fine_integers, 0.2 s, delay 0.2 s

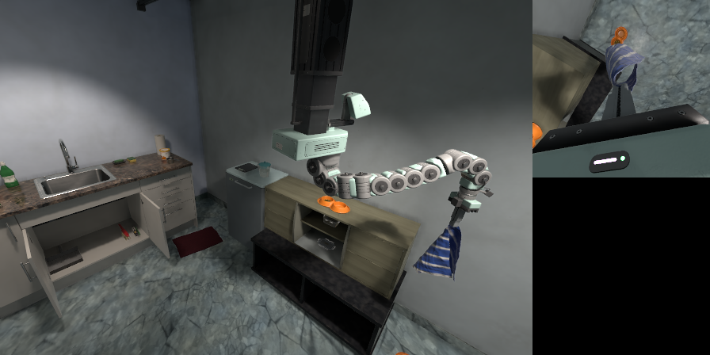R 540 -468 1227, -1 0 -100, -44 -90 0, 2. Base. Camera -685 -799 1848, 46 79 -41, 87 -49 3
53967,-46762,122689,30606,-7045,-88,244,0,0,0

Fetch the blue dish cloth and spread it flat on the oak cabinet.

53970,-46763,122699,30602,-7060,-87,315,-1,2,0
